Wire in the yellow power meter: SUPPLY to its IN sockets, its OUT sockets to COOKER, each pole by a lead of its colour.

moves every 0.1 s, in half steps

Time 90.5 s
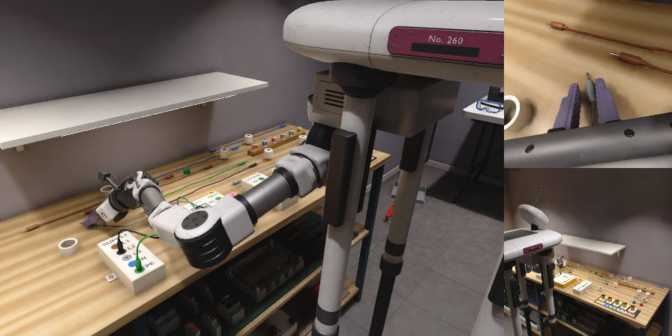C526 R377646469419558513516499599020e475601388

R498516500
R500510500
R500504502
R500502500
hold
hold
R500502500500500500480
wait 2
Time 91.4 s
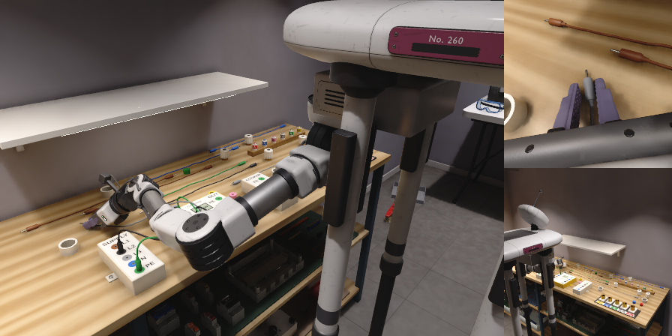C526 R377648469419557513516499599020e476602388

hold
hold
hold
R500496498
R504476492506498494500
R511454477513496485500
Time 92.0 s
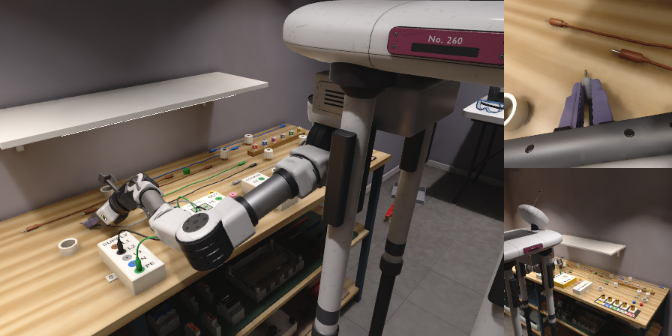C526 R377646469420558514515497599011e476601387

R524448453525490471500e522454453
R533454432536486458500e535450440
R542462420542482448500e543458440
R546468414541478442500
R550472414539474438500
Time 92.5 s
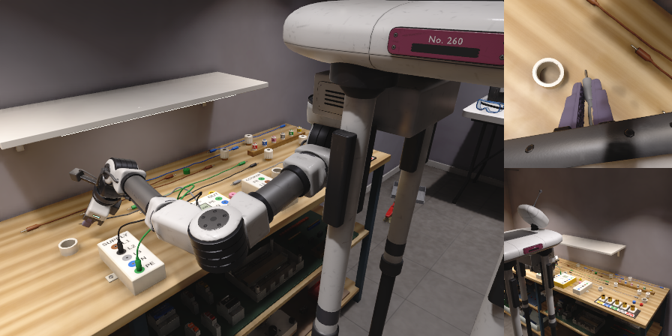C526 R386635452444578526494465594011e485591374

R552474416535472436500
R554478415531472433500
R554480417527472431500
R558484421521472429500
R561486425515472429500
